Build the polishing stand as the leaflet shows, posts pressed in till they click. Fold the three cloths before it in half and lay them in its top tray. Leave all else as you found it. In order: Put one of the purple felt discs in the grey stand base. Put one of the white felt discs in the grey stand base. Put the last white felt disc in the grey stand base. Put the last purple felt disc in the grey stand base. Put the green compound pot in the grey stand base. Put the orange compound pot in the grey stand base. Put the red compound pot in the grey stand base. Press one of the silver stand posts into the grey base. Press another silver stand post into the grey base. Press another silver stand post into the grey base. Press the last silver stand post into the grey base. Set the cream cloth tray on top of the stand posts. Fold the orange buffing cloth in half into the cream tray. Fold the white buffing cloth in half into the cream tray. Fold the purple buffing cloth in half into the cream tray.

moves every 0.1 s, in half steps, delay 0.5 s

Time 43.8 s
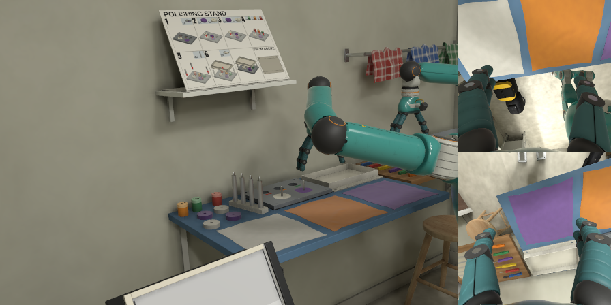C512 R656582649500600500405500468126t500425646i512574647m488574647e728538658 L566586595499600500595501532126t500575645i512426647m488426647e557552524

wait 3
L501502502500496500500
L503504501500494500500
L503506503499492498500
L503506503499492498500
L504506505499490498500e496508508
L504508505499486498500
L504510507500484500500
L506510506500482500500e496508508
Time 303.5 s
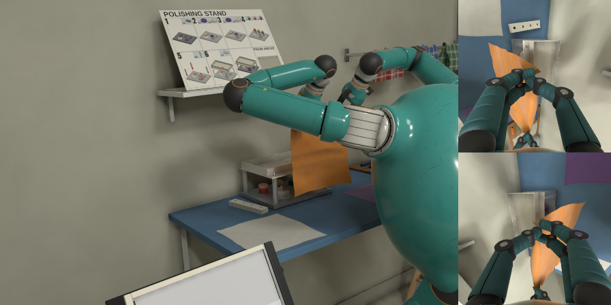C512 R592559647467578553541562433000t500503643i512515646m488508646e667514665 L549557621467578554459437566000t500493641i512493644m488497643e503526557

R494492508506500504500 L494492508506500504500
R498496505 L497496503
hold
hold
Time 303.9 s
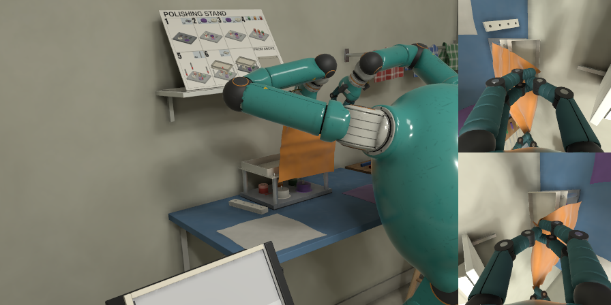C512 R588551653461566564535575444000t500503643i512515646m488508646e667512664 L545550627461566564465425556000t500493641i512494644m488497643e503525557

hold
hold
hold
hold
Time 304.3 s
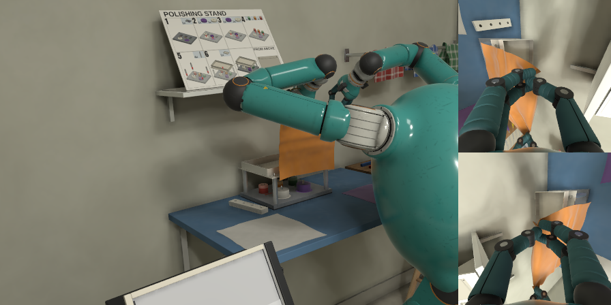C512 R587549655459562566533578447000t500503643i512515646m488508646e667511664 L544548629459562566467422553000t500493641i512494644m488497643e503525556

hold
hold
hold
hold
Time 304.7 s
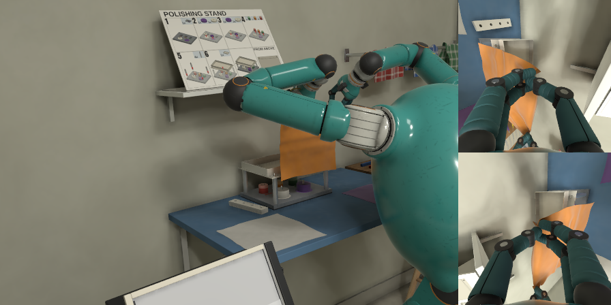C512 R587549655459563566533578447000t500503643i512515646m488508646e668511664 L544548629459562567467422553000t500493641i512494644m488497643e503525557

hold
hold
hold
hold
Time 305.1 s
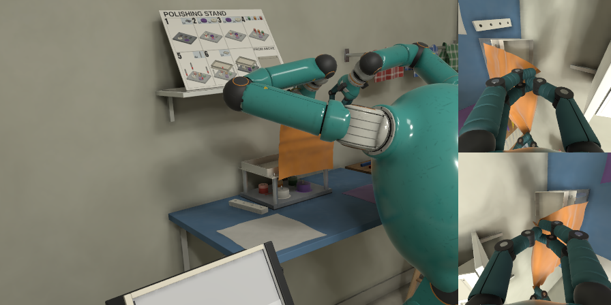C512 R587550655459563566533578447000t500503643i512515646m488508646e668511664 L544548629459562566467422553000t500493641i512494644m488497643e503525557

hold
hold
hold
hold
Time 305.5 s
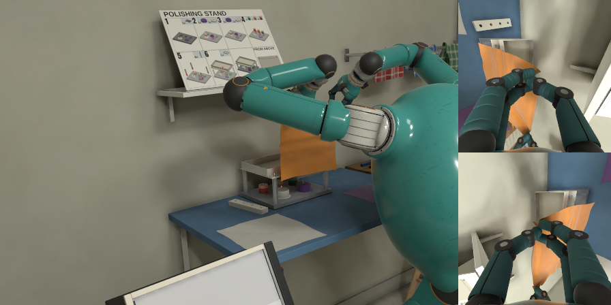C512 R587550655459563566533578447000t500503643i512515646m488508646e668511664 L544548629459562566467422553000t500493641i512494644m488497643e503525557

hold
hold
hold
hold
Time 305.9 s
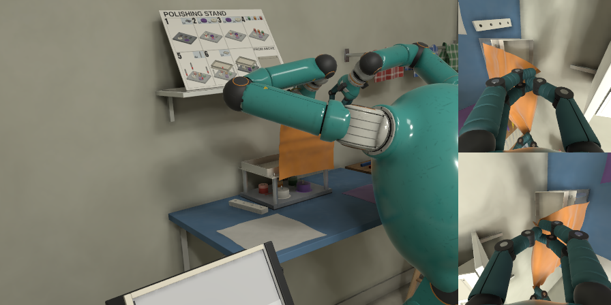C512 R587550655459563566533578447000t500503643i512515646m488508646e668511664 L544548629459562566467422553000t500493641i512494644m488497643e503525557

hold
hold
hold
hold
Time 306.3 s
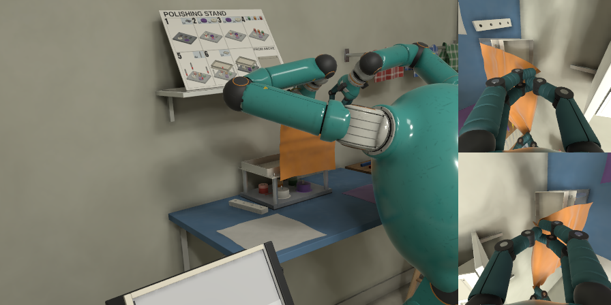C512 R587550655459563566533578447000t500503643i512515646m488508646e668511664 L544548629459562566467422553000t500493641i512494644m488497643e503525557

hold
R498496501503500501500 L499496503503500501500
R499492503503500503500 L499494504505500502500
R498488507506500504500 L498490507506500504500
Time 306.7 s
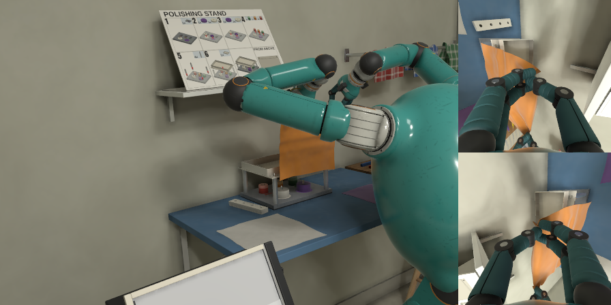C512 R587550655459563566533578447000t500503643i512515646m488508646e668511664 L544548629459562566467422553000t500493641i512494644m488497643e503525557

R495484510508500506500 L497486510508500504500
R494480513511500507500 L498482511510500505500
R494478515513500506500 L496480512513500508500
R493478517513500508500 L494480515513500508500
R491478518514500510500 L493482517513500508500
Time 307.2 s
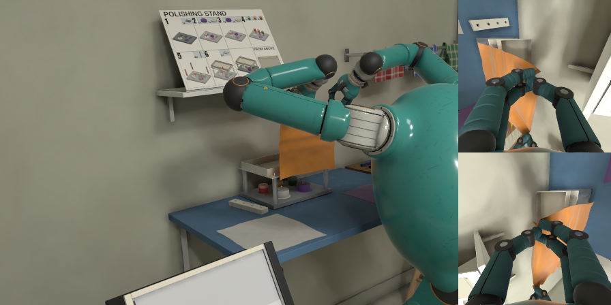C512 R587548655458561567532579448000t500503643i512515646m488508646e668511664 L544547629458560568468420551000t500493641i512494644m488497643e503525557

R489482518516500509500 L491484518516500509500
R489488518516500509500 L489488518516502509500
R487492519516500509500 L487492519516500509500
R486494522517500511500 L487494519517500511500
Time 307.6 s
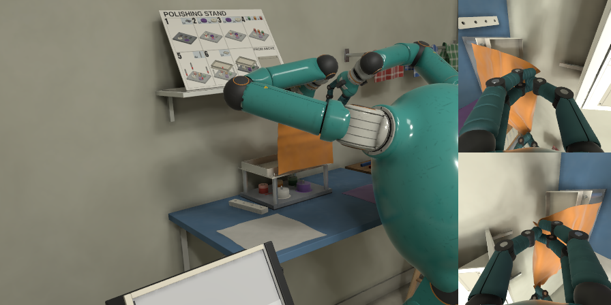C512 R585544658456553572528585455000t500503643i512515646m488508646e668510663 L543543632455553572472415545000t500493641i512494644m488497643e503524557

R486496522517500511500 L488496521517500511500
R488498521517500511500 L488498521517500511500
R488498521516500509500 L486500522516500509500
R486500522513500508500 L487500523515500507500
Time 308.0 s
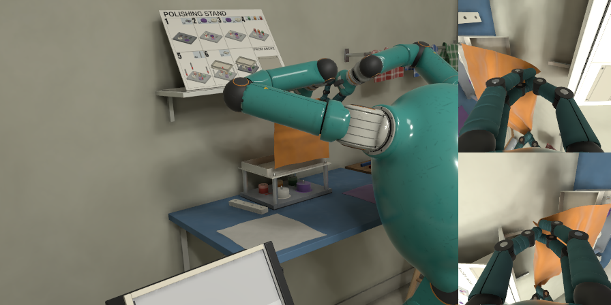C512 R583540662452541578522591465000t500503643i512515646m488508646e669510664 L541539636453541578478409535000t500493641i512494644m488497643e503525557

R485500524511500507500 L485500524513500506500
R485502524511500507500 L487502523511502507500
R487502519508500506500 L487504519508500506500
R490502514506498504500 L489502517506500504500e500502500
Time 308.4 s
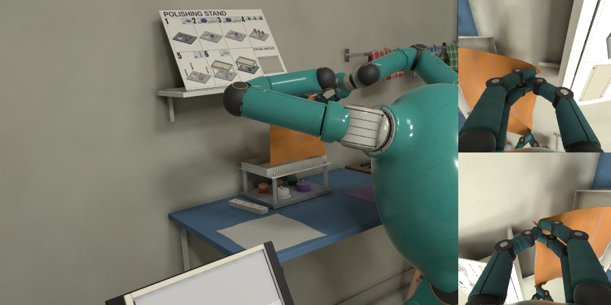C512 R580539667450528582514596476000t500503643i512515646m488508646e668513665 L538538640450528582486404524000t500493641i512494644m488498643e502528558

R493502511505500502500 L493502511505500502500i500514493
R496502508 L496500506
R497500503 L499500503
hold
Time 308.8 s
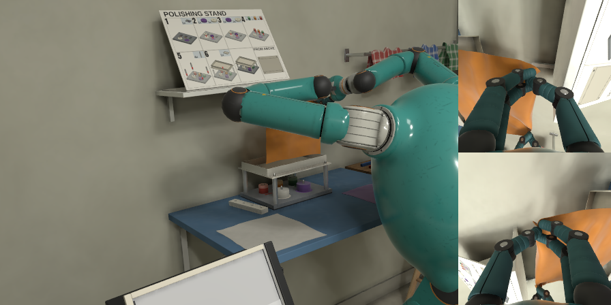C512 R577539672449518584509598484000t500503643i512515646m488508646e667515666 L535538645449518584491402515000t500493641i512494644m488498643e501532558

hold
hold
hold
hold
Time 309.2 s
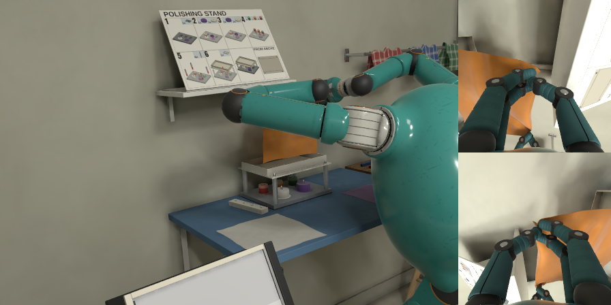C512 R576539674448515584508599487000t500503643i512515646m488508646e666517666 L533538648448515584492401513000t500493641i512494644m488498643e501533558

hold
hold
hold
hold
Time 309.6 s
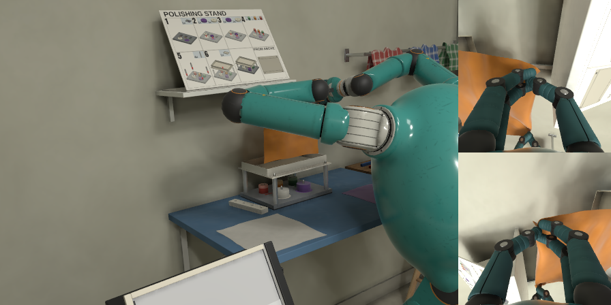C512 R576539674448515584508599487000t500503643i512515646m488508646e666517666 L533538648448515584492401513000t500493641i512494644m488498643e501533558

hold
R500502500 L501502497
R502504499 L502504495
R501508497 L504508492
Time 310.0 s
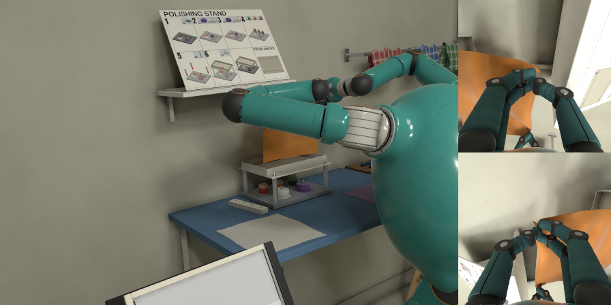C512 R576539674448515584508599487000t500503643i512515646m488508646e666517666 L533538648448515584492401513000t500493641i512494644m488498643e501533558

R503508497 L507510489
R502512495 L508512487
R502514495 L509514484
R503518497498498501500 L508518487498500501500
R502520499 L506518492
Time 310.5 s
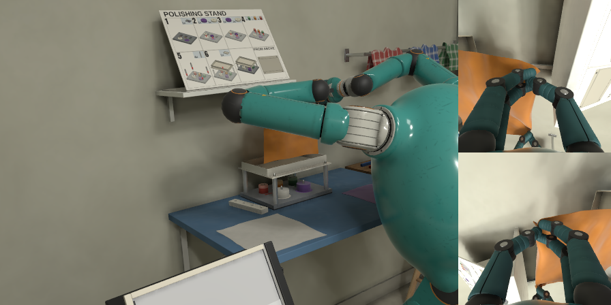C512 R576539674448515584508599487000t500503643i512515646m488508646e666517666 L534539647448515584492401513000t500493641i512494644m488498643e501533558

R499520504497500499500 L501518497497500499500
R496518506497500497500 L498518505497500497500
R493514511497500497500 L492514513
R490508514 L487510519497500499500
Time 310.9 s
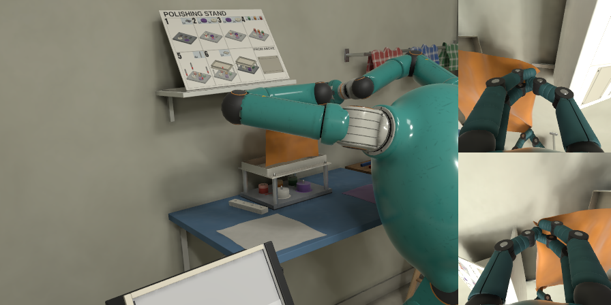C512 R576542673448515584508599487000t500503643i512515646m488508646e665518667 L535541644448515584492401513000t500493641i512494644m488498643e501534558

R491504516497500499500 L488506521
R491504516 L486504520497500499500
R491504518497500499500 L487504519
R491504516 L487502519497500499500e500498500
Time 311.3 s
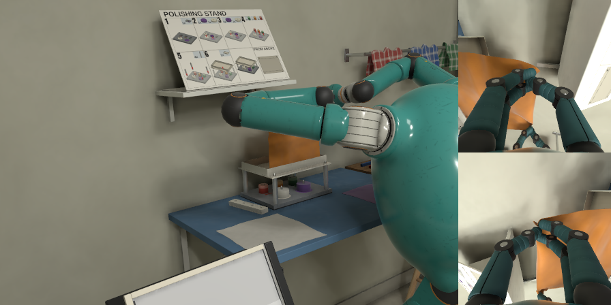C512 R576546674448517584509599485000t500503643i512515646m488508646e665520668 L536545644449517584491401514000t500493641i512494644m488498643e501536559

R491504516497500499500 L488504521e501498502
R489506517 L488506521497500499500e501498502
R488508515497500499500 L488508521497500497500
R490510514495500498500 L489508518497500497500
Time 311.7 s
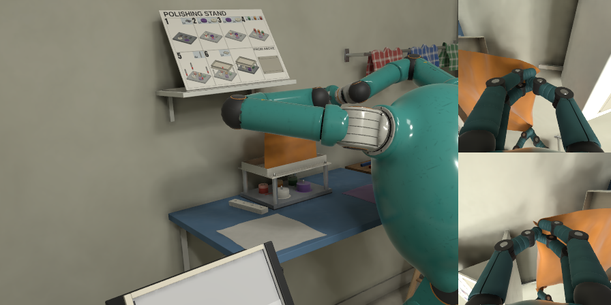C512 R574547677448519583510598484000t500503643i512515646m488508646e666522668 L533547648449519584490402516000t500493641i512494644m488498643e501537559

R491512516494500496500 L489512518495500498500
R493510515495500498500e497500499 L489512517495500498500
R492512513495500498500e497498499 L491514516495500498500
R491512516494500496500 L491514516494500496500
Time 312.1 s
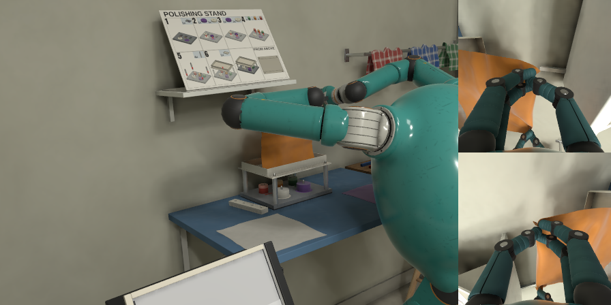C512 R572549681448521583511598482000t500503643i512515646m488508646e665522668 L530548652449521583489402518000t500493641i512494644m488498643e501537560

R490512514494500496500 L491512516494500496500
R492514513495500498500 L489510517495502498500
R493510511495498498500 L492510513
R494508508 L493508511497500499500
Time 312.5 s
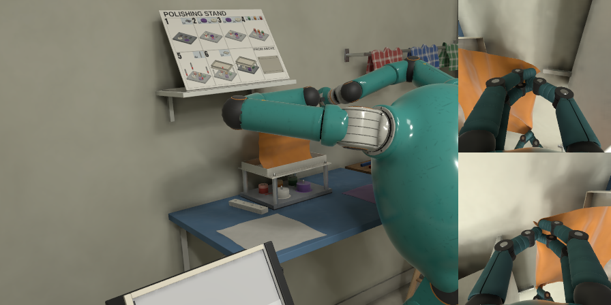C512 R570551684449525582513597479000t500503643i512515646m488508646e665523668 L528550656449525582487403521000t500493641i512494644m488498643e501538560

R496504506 L496506508
R497504503499500498500 L498502505497500499500
R499502503
hold
